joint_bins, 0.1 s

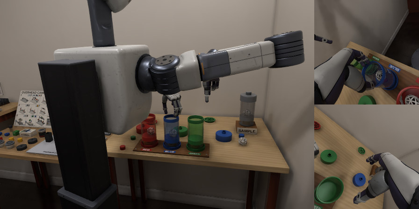R joints 114 65 -117 126 63 -54 57, 506 -220 1093, 4 1 -100, 96 27 4, 96, tips 15 -12 123, 24 106 124, 7 107 125, -10 41 66, -22 40 60. L joints 96 22 -109 104 114 -40 -37, 415 -61 1014, 0 0 -100, 27 96 0, 51, tips 15 -13 125, 24 -79 126, 6 -79 125, -10 -41 60, -22 -40 55. Torso joints 777. Base. Camera -520 -517 1391, 83 47 -30, 48 -87 -5

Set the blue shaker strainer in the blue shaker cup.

128 128 128 128 128 128 129 255 128 128 128 128 128 128 128 128 128 128 128 128 128 128 128 130 134 129 131 128 127 130 135 128 128 128 128 128 128 128 128 128 128 128 128 127 128 129 128 128 128 128
